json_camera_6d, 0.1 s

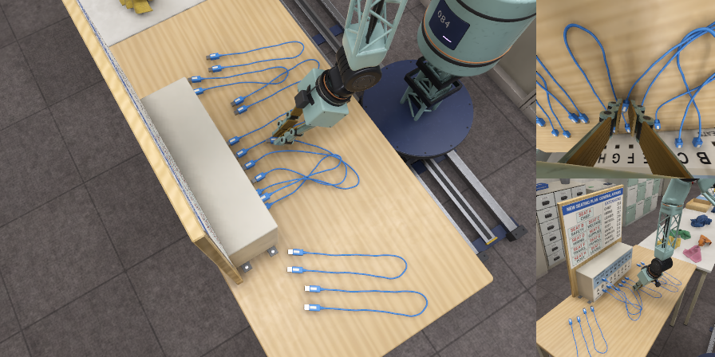R 38 -121 1166, -47 37 80, 17 93 -33, 15. Camera 1093, -2 -33 -94
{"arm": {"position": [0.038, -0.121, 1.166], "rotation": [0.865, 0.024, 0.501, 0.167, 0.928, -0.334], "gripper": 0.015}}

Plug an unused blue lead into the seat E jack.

{"arm": {"position": [0.035, -0.119, 1.134], "rotation": [0.860, -0.006, 0.510, 0.202, 0.922, -0.330], "gripper": 0.000}}
